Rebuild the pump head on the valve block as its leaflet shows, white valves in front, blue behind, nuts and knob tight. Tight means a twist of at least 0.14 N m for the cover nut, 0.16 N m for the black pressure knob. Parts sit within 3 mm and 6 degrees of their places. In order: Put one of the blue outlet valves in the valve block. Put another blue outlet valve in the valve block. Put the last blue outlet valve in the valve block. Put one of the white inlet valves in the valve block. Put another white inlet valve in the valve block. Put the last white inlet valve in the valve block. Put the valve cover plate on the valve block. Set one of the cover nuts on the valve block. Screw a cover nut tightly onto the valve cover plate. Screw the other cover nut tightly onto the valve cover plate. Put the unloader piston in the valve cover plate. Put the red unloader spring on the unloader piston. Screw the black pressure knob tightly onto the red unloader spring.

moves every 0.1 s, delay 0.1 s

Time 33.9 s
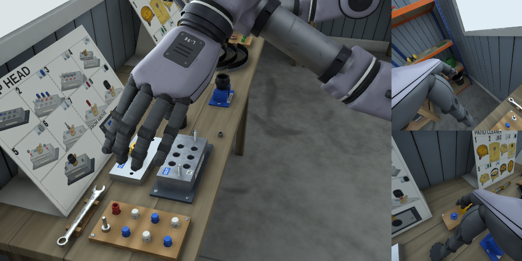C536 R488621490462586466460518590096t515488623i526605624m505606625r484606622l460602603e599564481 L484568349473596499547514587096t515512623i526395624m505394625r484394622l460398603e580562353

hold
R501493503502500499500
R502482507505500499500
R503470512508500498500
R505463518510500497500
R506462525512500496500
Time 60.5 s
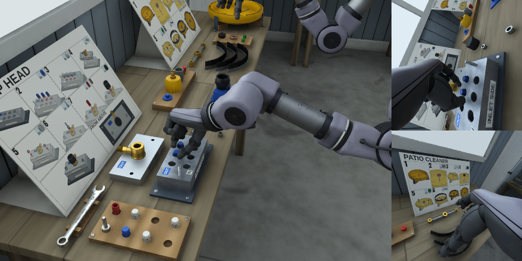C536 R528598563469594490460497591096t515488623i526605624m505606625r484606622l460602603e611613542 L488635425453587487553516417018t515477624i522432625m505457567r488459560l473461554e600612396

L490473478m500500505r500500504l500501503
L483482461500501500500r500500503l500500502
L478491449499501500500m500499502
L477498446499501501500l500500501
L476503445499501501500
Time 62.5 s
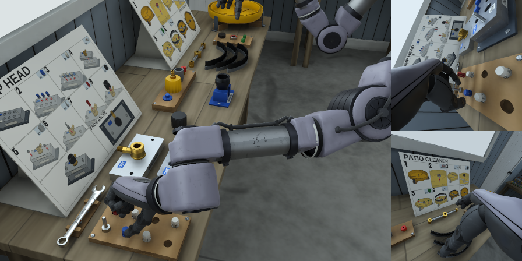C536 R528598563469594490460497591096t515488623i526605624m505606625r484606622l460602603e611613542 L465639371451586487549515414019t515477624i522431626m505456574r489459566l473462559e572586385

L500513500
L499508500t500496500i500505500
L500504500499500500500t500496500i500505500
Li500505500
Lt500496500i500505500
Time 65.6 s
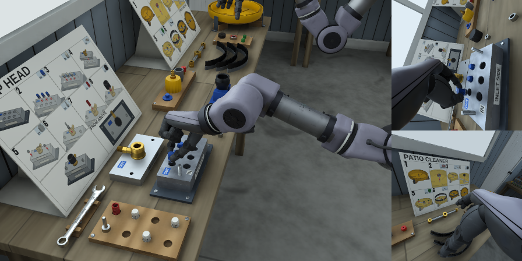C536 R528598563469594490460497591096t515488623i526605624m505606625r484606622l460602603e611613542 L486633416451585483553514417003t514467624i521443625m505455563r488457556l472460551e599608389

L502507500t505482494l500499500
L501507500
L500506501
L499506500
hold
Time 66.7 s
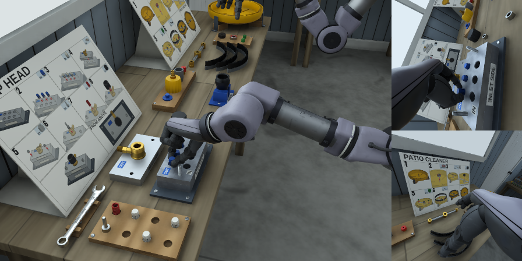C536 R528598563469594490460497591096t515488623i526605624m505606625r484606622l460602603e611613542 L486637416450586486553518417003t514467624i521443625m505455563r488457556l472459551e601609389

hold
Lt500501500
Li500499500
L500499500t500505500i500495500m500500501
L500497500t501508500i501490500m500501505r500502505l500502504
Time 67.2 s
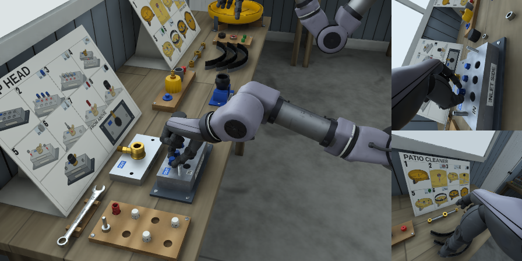C536 R528598563469594490460497591096t515488623i526605624m505606625r484606622l460602603e611613542 L486637416450586486553518417007t514470624i521441626m505455563r488457556l472459551e601609389

L500487500i501491500m500500506r500503506l500501504
L500476496500502500500t501503500m500500506r500502507l500501504
L501474480500508499500m500500505r500500505l500501504
L503479463499514498500m500501505l500501504
L504491450499518498500r500500502l500501503
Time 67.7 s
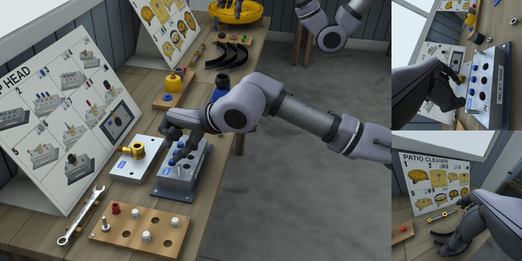C536 R528598563469594490460496591096t515488623i526605624m505606625r484606622l460602603e611613542 L487629414450586489549518415019t515477624i522431626m505456571r489460564l473461556e599603381

L504500446499520498500
L504503444500521497500
L503504445500521497500
L502514453500520498500
L503525463499519498500
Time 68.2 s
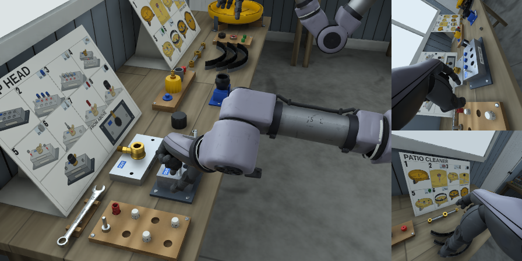C536 R528598563469594490460497591096t515488623i526605624m505606625r484606622l460602603e611613542 L489627386452588504517514403018t515477624i522431626m505456574r489460566l473462559e593580365

L503530482500512498500
L501527495500505499500
L501518500
L500507501499500499500
L500501500
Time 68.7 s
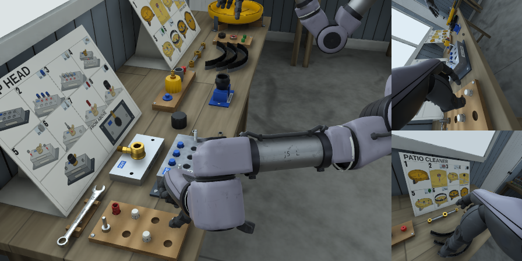C536 R528598563469594490460497591096t515488623i526605624m505606625r484606622l460602603e611613542 L490639377454588513499514401018t515477624i522431626m505456574r489460566l473462559e582584375

L500500500
L501502500t500498500i500501500
L500507500t500495500i500505500
L500513500t500495500
L500513500t500495500i500505500
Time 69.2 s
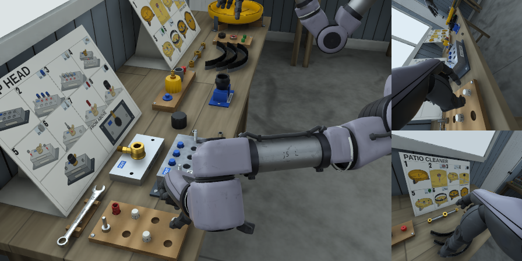C536 R528598563469594490460497591096t515488623i526605624m505606625r484606622l460602603e611613542 L490640377455588512500514401016t515475624i522432626m505456574r489460566l473462559e581584375

L500509500t500496500i500505500
Lt500496500i500505500
Lt500496500i500505500
Lt500496500i500505500
Lt500499500i500501500
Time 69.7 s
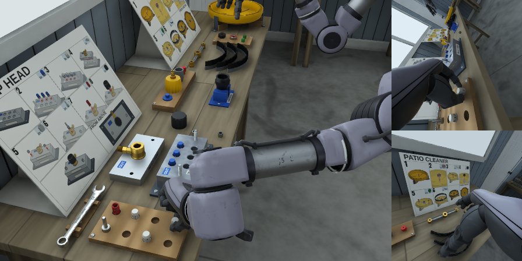C536 R528598563469594490460497591096t515488623i526605624m505606625r484606622l460602603e611613542 L490644377455588512500514401005t515468625i522440626m505456574r489460566l473462559e580585377

Lt501493498i500507497m500500499r500500499l500500499
L500499500t502487495i499513494m500500497r500500497l500500497
L500491500t501488496i499512495
L500481500t501493498i499506498m500500497r500500497l500500498
L500468501500501500500t502493498m500500497r500500497l500500498
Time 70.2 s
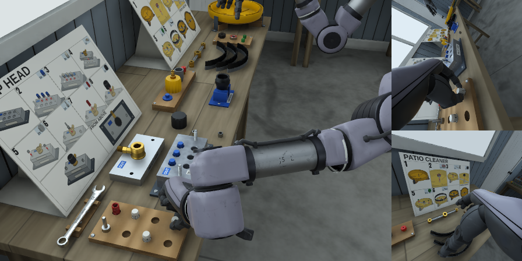C536 R528598563469594490460497591096t515488623i526605624m505606625r484606622l460602603e611613542 L490643377455588512500514401003t514467624i521442625m505456572r489460563l473462557e580585377

L501458505500503500500m500500497l500500498
L504461518500507500500i500507498m500500497r500500497l500500498
L506470533500510500500t503491498i499509497m500500497l500499498
L508484546501512500500t503489497i499511496m500500497r500499497l500499498
L509495549501512500500t503487496i499512495m500500497l500499498
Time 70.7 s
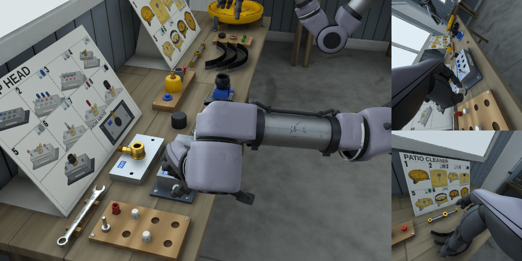C536 R528598563469594490460497591096t515488623i526605624m505606625r484606622l460602603e611613542 L491625385456589516491513401003t514467624i521442625m505456567r489460559l473462554e585581370

L510499552501512500500t503489497i499511496m500500497r500499498l500499498
L509500551501511500500t502491497i499509497m500499498r500499499
L509500552501511500500t502493498i499507498r500499499l500499499
L509501552500511500500i499506498r500498499
L509506551500510500500
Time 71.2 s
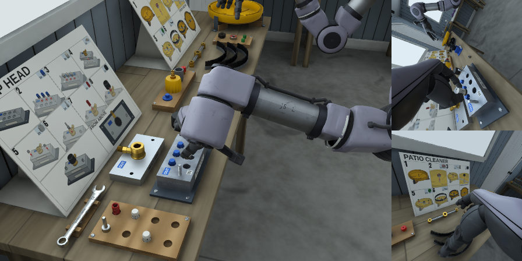C536 R528598563469594490460497592096t515488623i526605624m505606625r484606622l460602603e611613542 L497624414461588526469513406003t514467624i521442625m505455563r488458556l472460551e584591379

L508512544500507500500
L506519529r500500501
L503523512
L501517502501500499500
hold
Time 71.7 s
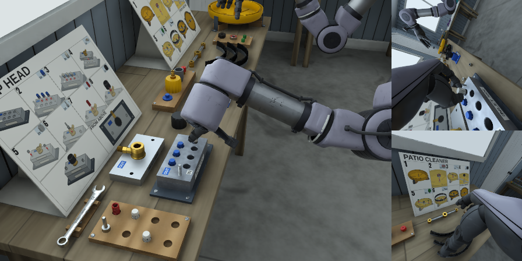C536 R528598563469594490460497591096t515488623i526605624m505606625r484606622l460602603e611613542 L500631430463588528461513409003t514467624i521441625m505455563r488457556l472460551e584599388

hold
hold
L498502499501500499500
L497504499502500497500
L498506499
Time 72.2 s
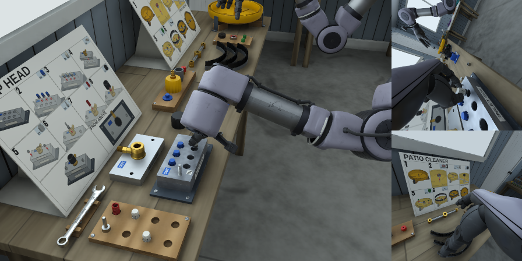C536 R528598563469594490460497591096t515488623i526605624m505606625r484606622l460602603e611613542 L499633430464588530461515409003t514467624i521441625m505455563r488457557l472460551e583600390

L500507500t503494498i499507497
L501507500
L500506500
hold
hold
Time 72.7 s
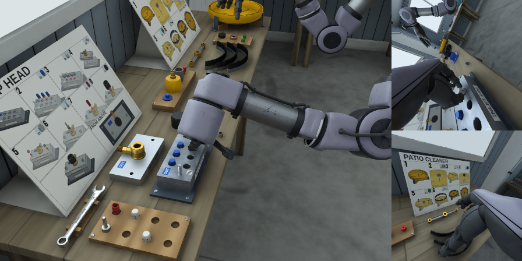C536 R528598563469594490460497591096t515488623i526605624m505606625r484606622l460602603e611613542 L499637430466589531461517409004t516468624i521442625m505455563r488457557l472460551e583600391

L500500500
hold
Lt501494499i500505499
Lt500498500i500502500
L500499500t500501500i500500499
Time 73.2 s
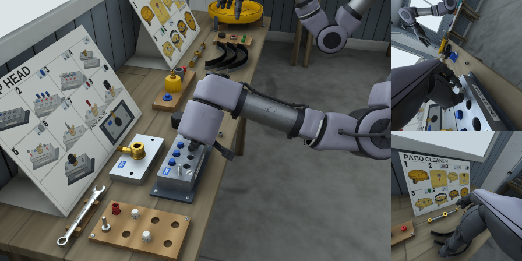C536 R528598563469594490460497591096t515488623i526605624m505606625r484606622l460602603e611613542 L499637430466589531462517409004t516468624i521442625m505455563r488457557l472460551e583600391

Li500500499
Lt500501500i500499500
Lt500501500i500499500
Lt500503500i500497500
Lt500507500i501492500m500501503r500501503l500501502
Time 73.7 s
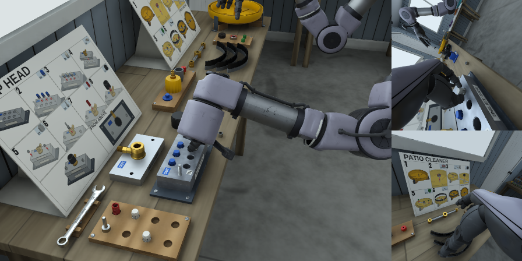C536 R528598563469594490460497591096t515488623i526605624m505606625r484606622l460602603e611613542 L499636430466589531462517409007t515470624i522440625m505455563r488457557l472460551e583600391

L500497500i501492501m500501507r500502506l501502505
L500484499m500502507r500502507l501502506
L497472495500499500500i500497500m500500506l500501505
L487472481500491500500m500500504r500501503l500500503
L478481466500481501500i500499500m500499503r500501502l500500502
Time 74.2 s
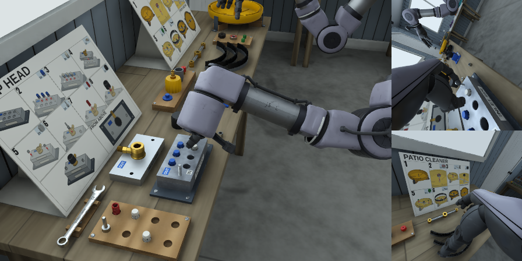C536 R528598563469594490460497591096t515488623i526605624m505606625r484606622l460602603e611613542 L499630429466589530462517409017t515476624i522431626m505457571r489459564l473462557e582598388

L473492457499473502500
L471500456499469502500m500500501
L470503455499467502500
L469503454499467503500
L469504454498467503500
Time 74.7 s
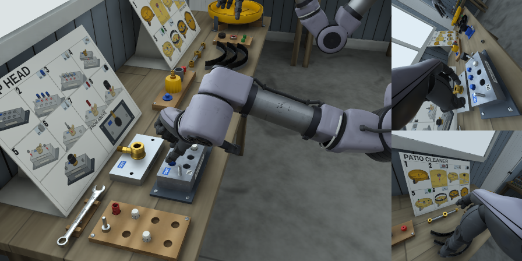C536 R528598563469594490460497591096t515488623i526605624m505606625r484606622l460602603e611613542 L483626405454588508513515402018t515477624i523430626m505457574r489460566l473462559e586591377

L469506455498467502500
L471514459498468502500
L475523466498472503500
L486529481498482502500
L495529493
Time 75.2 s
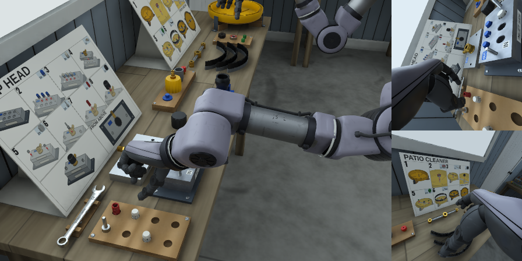C536 R528598563469594490460497591096t515488623i526605624m505606625r484606622l460602603e611613542 L469631385454587482558514420018t515477624i522430626m505457574r489460566l473462559e584594382

L499519499
L500508499
L500501500
hold
hold
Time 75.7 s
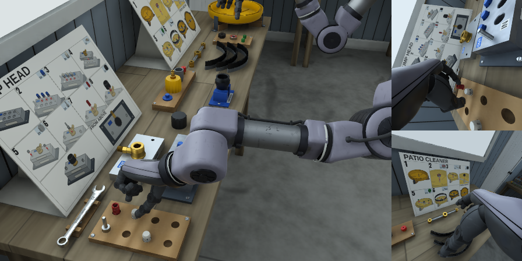C536 R528598563469594490460497591096t515488623i526605624m505606625r484606622l460602603e611613542 L468639382455586478563514423018t515477624i522430626m505457574r489460566l473462559e583597386

hold
L500507501501499501500t500497500i500504500
L501514501t500496500i500505500
L502515501t500496500i500505500
L501509500t500496500i500505500
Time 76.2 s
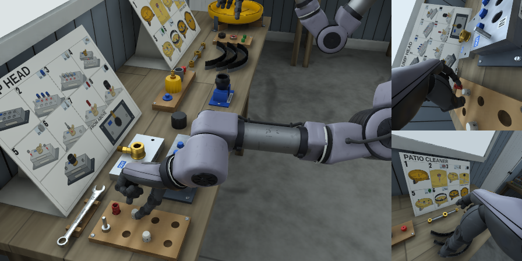C536 R528598563469594490460497591096t515488623i526605624m505606625r484606622l460602603e611613542 L468642383454586479563515424014t515474624i522433626m505457574r489460566l473462559e583598387

Lt500497500i500505500
L499501500t500497500i500505500
Lt500497500i500506500
Lt500496500i500506500
Lt500499500
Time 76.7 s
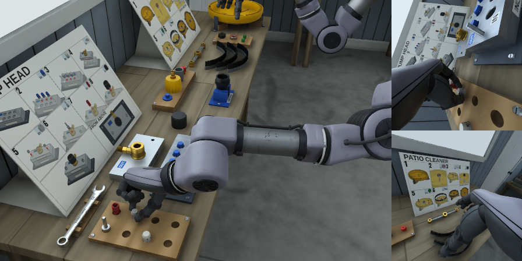C536 R528598563469594490460497591096t515488623i526605624m505606625r484606622l460602603e611613542 L468644383454586479563515424006t515470624i522441626m505457574r489460566l473462559e583598388

L501499500t501494498i500506497
L501492500t501488496i499512494m500500497r500500497l500500498
L500483500i499511495
L500471500t501493498i499506498m500500497r500500497l500500497
L502462502t503494498m500500497r500500497
